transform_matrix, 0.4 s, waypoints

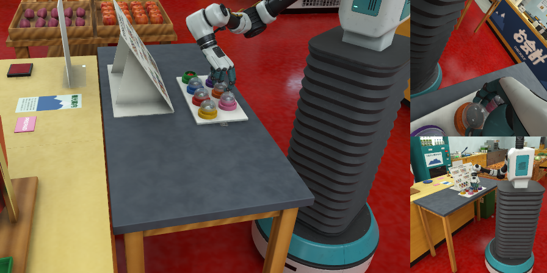R 385 -314 868, 0 0 -100, 1 100 0, 41, tips 15 17 124, 24 73 125, 6 74 125, -10 43 56, -22 42 50. Base. Camera 1381 441 1463, -65 -53 -55, -66 75 5
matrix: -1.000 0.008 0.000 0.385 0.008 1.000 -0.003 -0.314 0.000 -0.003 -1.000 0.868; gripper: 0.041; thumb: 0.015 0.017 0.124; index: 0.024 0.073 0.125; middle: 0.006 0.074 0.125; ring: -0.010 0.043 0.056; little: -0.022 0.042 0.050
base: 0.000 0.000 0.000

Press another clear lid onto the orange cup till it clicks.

matrix: -1.000 -0.006 -0.002 0.385 -0.006 1.000 -0.004 -0.314 0.002 -0.004 -1.000 0.880; gripper: 0.026; thumb: 0.019 0.061 0.109; index: 0.021 0.050 0.118; middle: 0.005 0.052 0.117; little: -0.021 0.042 0.050
